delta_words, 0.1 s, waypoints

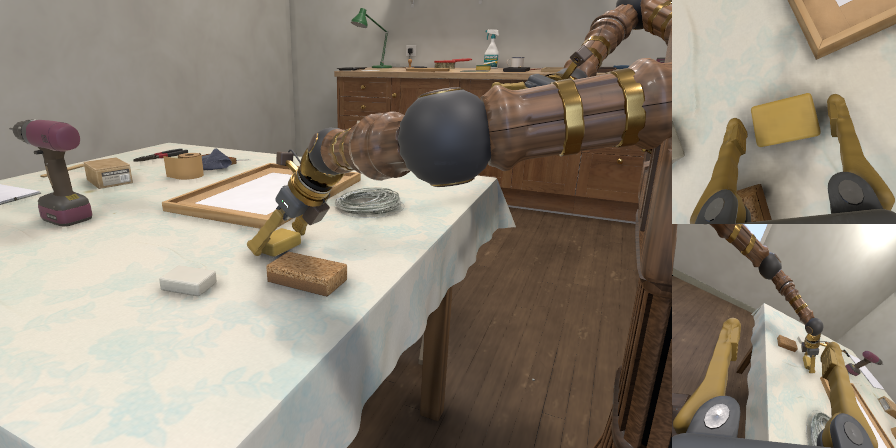R 321 99 858, -67 7 -74, -71 -33 62, 100. L -109 320 822, -48 80 36, 60 0 80, 100. Camera 344, -1 34 94, 100 2 0

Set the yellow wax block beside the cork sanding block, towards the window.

R left 1 away 1 tipaway 0 L up 1 tipaway 0 close 37
